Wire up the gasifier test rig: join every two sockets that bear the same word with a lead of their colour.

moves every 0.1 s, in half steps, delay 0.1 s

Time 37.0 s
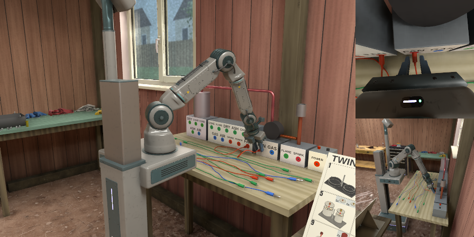C512 R611628622538587532565500424026e550505571

R476478460500518500500
R478478453500526500500
R483480452500532500500
R484482451500536500500
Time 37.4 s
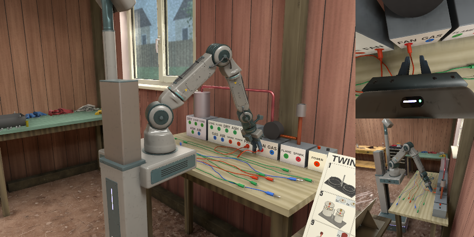C512 R607624613542587526553500415026e543498571

R487486449500538500500
R491488446500538500500
R492490445500538500500
R495494445499536498500
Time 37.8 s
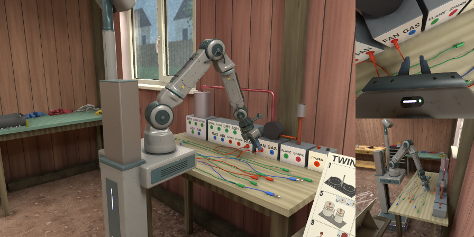C512 R604621602548587514528501404026e537493575

R501496446499536498500
R503498446498538501500
R510498451498538501500
R519500460499538498500
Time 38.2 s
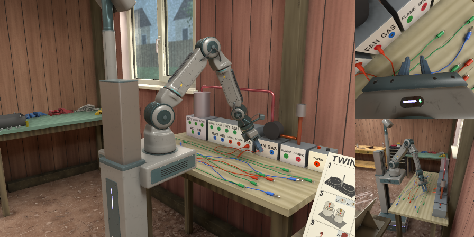C512 R605620590550587500500500400026e533493584

R528502465500538500500
R535502470500536500500
R540500476499536498500e470582639
R540500476499536498500e473600636
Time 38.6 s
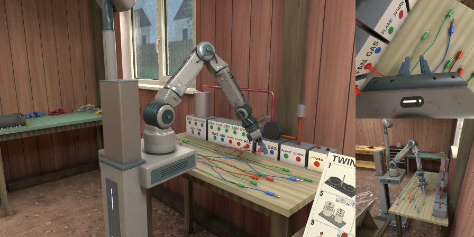C512 R611621583547587487473501404026e528504606

R539500479498536497500e483602608
R537502473499538498500e497596574
R535506473499538498500e508592552
R531508475499538498500e514586537
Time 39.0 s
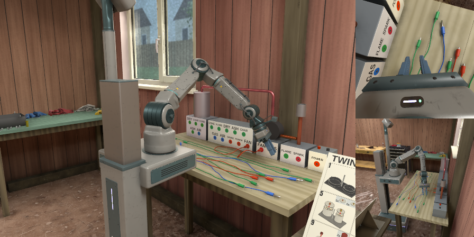C512 R619622578542587474447500415026e527525624

R529512475499536498500e520580525
R527514473500534500500e526572513
R526516475502528499500e530560502
R521516478502520499500e528546496
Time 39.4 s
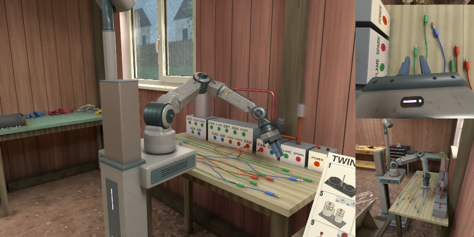C512 R625624573534587463427499432026e532540628

R515514483500512500500e521530494
R510510490500506500500e513516494
R505506496e505502496
hold
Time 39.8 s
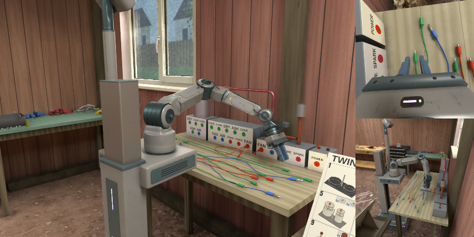C512 R628627569530587461421499438026e535545626

hold
hold
hold
R497512500500496500503
R496524501499492498500
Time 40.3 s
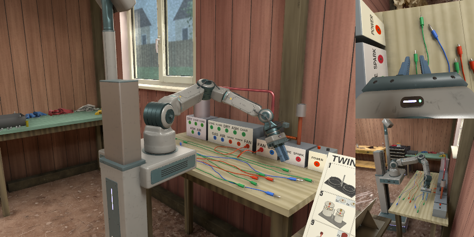C512 R628627570531587461422500438026e535544626

R497534502499490498500
R497538502500490500500
R498534501
R500528500
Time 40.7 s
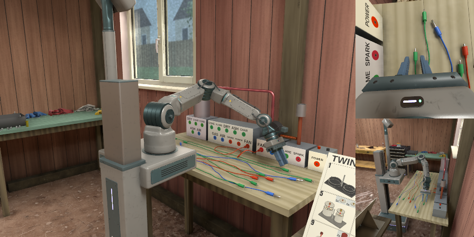C512 R627635570534586463426500433029e536545626

R500520500
R500512500
hold
hold
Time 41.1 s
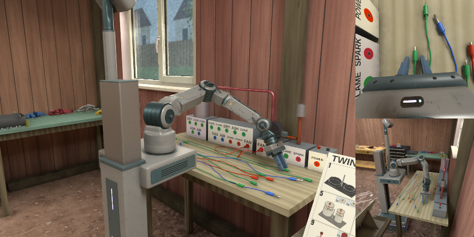C512 R627638570534586463426500432029e537547626

R500500500500500500471
hold
hold
hold
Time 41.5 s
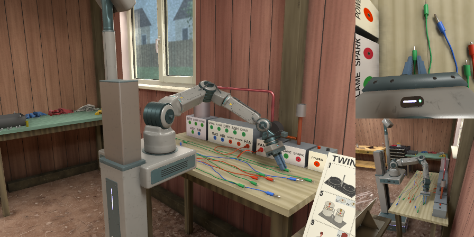C512 R627638570534586463426500432011e537547626

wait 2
R497494500500500500505
R492486503500498500500
R485472507500494500500
R475460510500490500500e472458510
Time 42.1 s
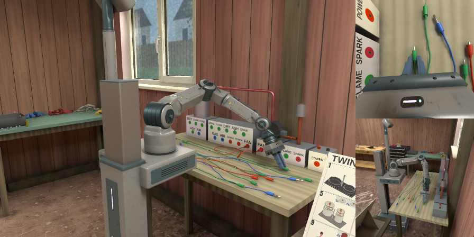C512 R625635571535586464428500431012e535543626

R463452514499484498500e461438508
R451450521499476498500e453414499
R441454526497470500500e450398486
R437460530497468500500e454392470
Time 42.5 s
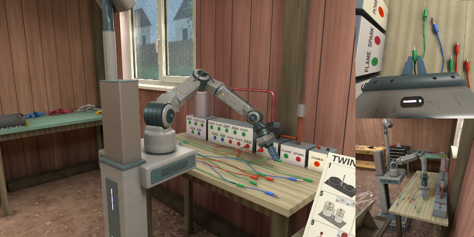C512 R616625575541586469441500420012e526526626

R436470538499466498500e460390453
R434482542500466500500e474388429
R436490545498466501500
R440494550498466501500
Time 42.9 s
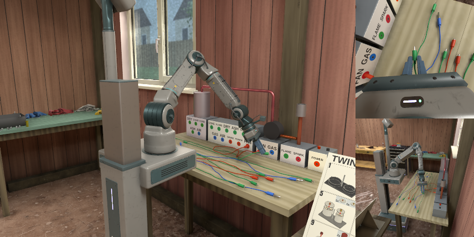C512 R602620584549585480463500407012e520502611

R445494559500464500500
R447492565500464497500
R448492569500464497500
R448492569500464500500
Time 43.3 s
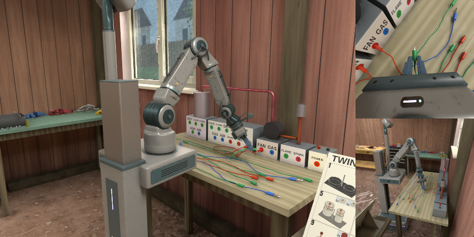C512 R590618598554584494489500401012e521490594

R449492568500464500500
R451490567502464499500
R453488570502464499500
R455488572502466499500
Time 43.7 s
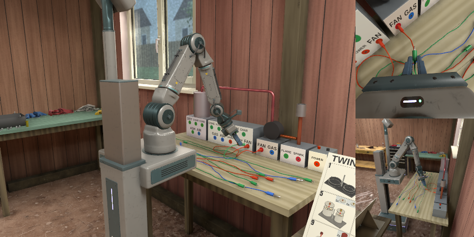C512 R579616612555583509516500401012e517487591

R457488575502466499500
R463488575502464499500
R470488578502464499500
R475490578502464499500
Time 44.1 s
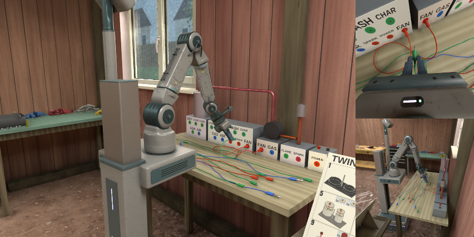C512 R571613628552582523541500409012e514485591

R484496579500466497500
R491500573500468497500
R500502564502474499500
R506504549503480500500
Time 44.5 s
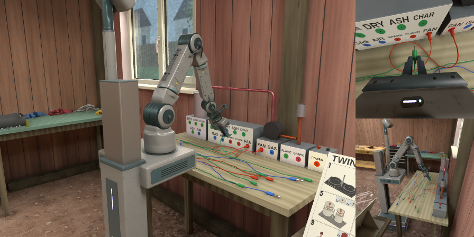C512 R569613644547581535561499421012e516487593

R508506532501488502500
R508504519500494500500
hold
hold
